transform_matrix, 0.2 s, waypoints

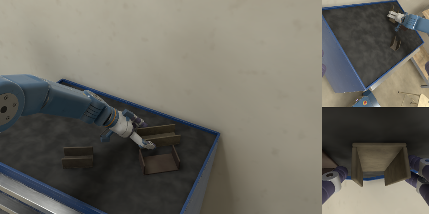R 780 -384 31, 55 -52 -66, 68 73 0, 74, tips 0 -45 146, 12 46 147, -12 45 147. L 577 187 341, 38 -70 -61, -56 -70 45, 126, tips 0 75 145, 12 -74 147, -12 -74 147. Camera 115 -682 684, 75 29 -59, 42 -90 8
right matrix: -0.481 0.683 0.550 0.780 0.448 0.731 -0.515 -0.384 -0.754 -0.001 -0.657 0.031; gripper: 0.074; thumb: 0.000 -0.045 0.146; index: 0.012 0.046 0.147; middle: -0.012 0.045 0.147
left matrix: 0.735 -0.560 0.382 0.577 -0.168 -0.696 -0.698 0.187 0.657 0.449 -0.606 0.341; gripper: 0.126; thumb: 0.000 0.075 0.145; index: 0.012 -0.074 0.147; middle: -0.012 -0.074 0.147

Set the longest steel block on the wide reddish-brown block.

right matrix: -0.480 0.683 0.551 0.780 0.448 0.731 -0.515 -0.384 -0.754 0.000 -0.657 0.031; gripper: 0.091; thumb: 0.000 -0.053 0.145; index: 0.012 0.051 0.146; middle: -0.012 0.052 0.146
left matrix: 0.735 -0.559 0.384 0.577 -0.166 -0.697 -0.697 0.187 0.657 0.449 -0.605 0.341
